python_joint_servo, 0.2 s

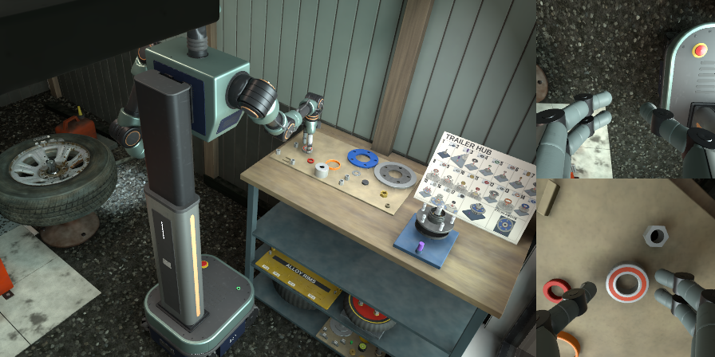R joints 39 -10 50 -8 -89 -31, 607 -137 878, 0 0 -100, 79 62 0, 62, tips 0 -40 145, 12 39 147, -12 39 147. L joints -32 8 72 0 -41 89, 105 331 593, -2 12 -99, -8 -99 -12, 30, tips 0 24 145, 12 -23 147, -12 -23 147. Torso joints 821. Base. Camera -915 -989 2028, 64 45 -62, 61 -79 6
right.servo_j([0.686, -0.182, 0.869, -0.139, -1.562, -0.548])
right.gripper.move(0.062)
right.move_thumb(0.000, -0.040, 0.145)
right.move_index(0.012, 0.039, 0.147)
right.move_middle(-0.012, 0.039, 0.147)
left.servo_j([-0.561, 0.145, 1.260, 0.003, -0.719, 1.562])
left.gripper.move(0.030)
left.move_thumb(0.000, 0.024, 0.145)
left.move_index(0.012, -0.023, 0.147)
left.move_middle(-0.012, -0.023, 0.147)
torso.move(0.821)
base.move(0.000, 0.000, 0.000)

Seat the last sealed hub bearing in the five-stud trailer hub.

right.servo_j([0.690, -0.180, 0.830, -0.137, -1.526, -0.544])
left.move_thumb(0.000, 0.024, 0.146)
